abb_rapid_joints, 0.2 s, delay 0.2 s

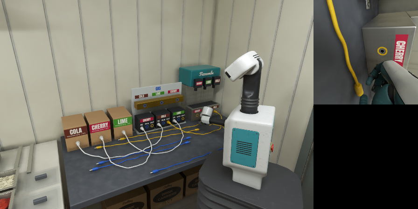R joints 5 55 75 0 -61 18, 379 -744 22, -34 -64 -69, 88 -47 -1, 11, tips 18 28 106, 17 66 108, 6 43 74, -10 40 66, -22 39 60. Torso joints 298. Base. Camera -53 824 753, 49 -80 -35, -86 -52 0
MoveAbsJ [5.1,55.1,75.0,0.1,-60.5,18.4], vmax, fine, tool0;
g_MoveTo 11.0;
Set_thumb [17.5,28.5,106.4];
Set_index [17.4,65.6,107.9];
Set_middle [6.3,43.4,74.4];
Set_ring [-10.1,40.3,66.4];
Set_little [-21.7,39.1,60.0];
Set_torso [297.5];
Set_base [0.0,0.0,0.0];

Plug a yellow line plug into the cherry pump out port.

MoveAbsJ [6.7,51.8,71.5,-3.8,-57.9,18.4], vmax, fine, tool0;
g_MoveTo 11.2;
Set_thumb [17.5,28.3,106.5];
Set_index [17.9,65.7,107.9];
Set_middle [6.3,43.5,74.6];
Set_ring [-10.1,40.3,66.5];
Set_little [-21.4,39.1,60.0];
Set_base [0.1,0.1,0.0];
